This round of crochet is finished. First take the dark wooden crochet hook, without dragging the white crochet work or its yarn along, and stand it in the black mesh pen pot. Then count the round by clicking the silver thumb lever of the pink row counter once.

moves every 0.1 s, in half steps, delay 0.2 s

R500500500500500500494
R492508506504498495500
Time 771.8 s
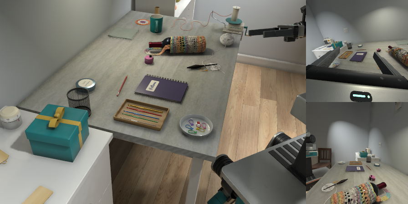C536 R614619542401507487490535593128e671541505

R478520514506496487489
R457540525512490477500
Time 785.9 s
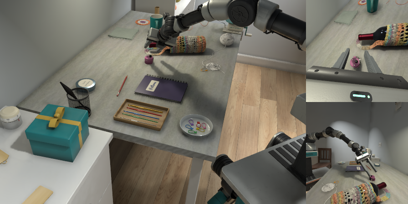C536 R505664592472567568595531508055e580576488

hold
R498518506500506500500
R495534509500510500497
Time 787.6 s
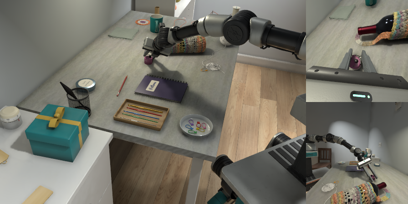C536 R502676594476567570595531503034e580593490

hold
R500502500500500500495
hold
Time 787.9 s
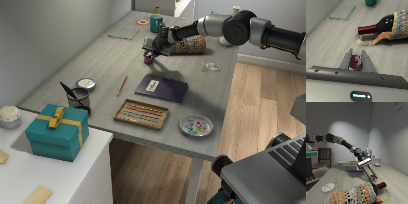C536 R502676594476567570595531503034e580593490

R500504500500500500495
hold
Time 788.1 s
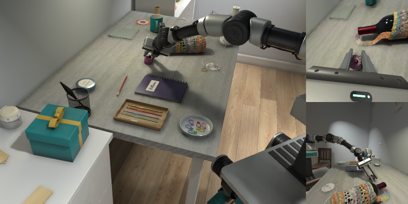C536 R502676594476567570595531503032e580593490

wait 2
R500500500500500500520
R502494501
R508476501
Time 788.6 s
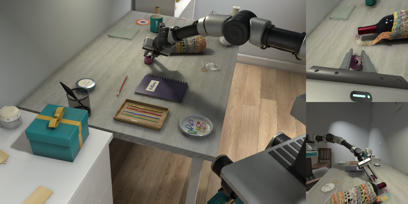C536 R502676594476567570595531503032e580593490

R517450500500500500509
R524426491
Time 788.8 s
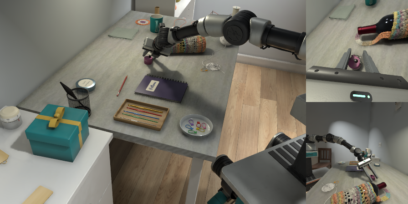C536 R502676594476567570595531503052e580592490

R529412483500500500513
R533404473
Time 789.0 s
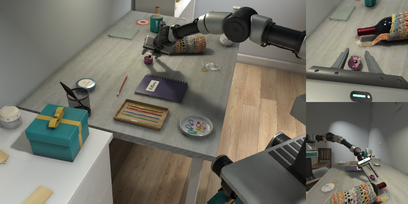C536 R504671594475567570595531503060e580584489

R533404467498500499506
R529418470
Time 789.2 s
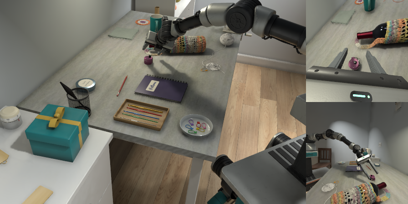C536 R506664592475567570595531504073e580574487

R521438476
R512466485
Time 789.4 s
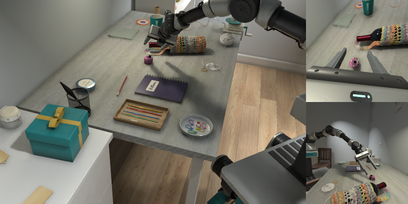C536 R509656589475567570595531504079e581564484

hold
hold
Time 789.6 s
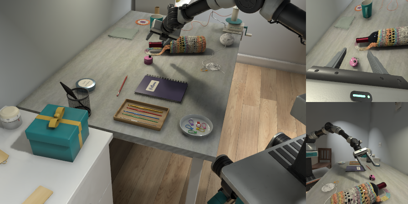C536 R511650587475567570595531504079e582560482

R500500500
hold
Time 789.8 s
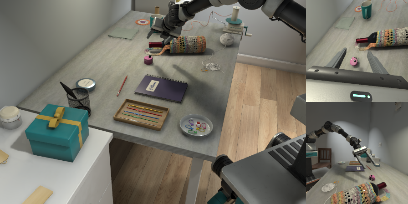C536 R511650587475568570595531503079e583559482

hold
hold
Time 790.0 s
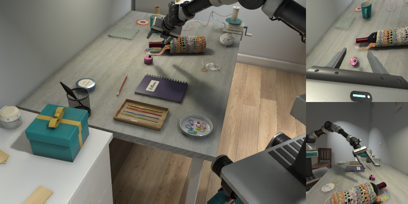C536 R511650587475568570595531503079e583559482

hold
hold
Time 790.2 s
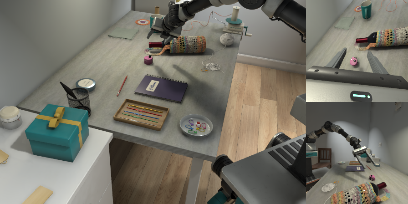C536 R511650587475568570595531503079e583559482

hold
hold
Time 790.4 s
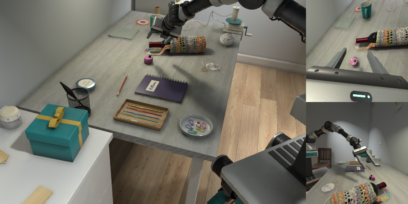C536 R511650587475568570595531503079e583559482

hold
hold
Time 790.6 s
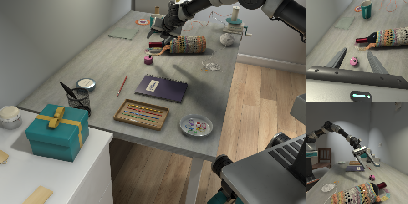C536 R511650587475568570595531503079e583559482

done
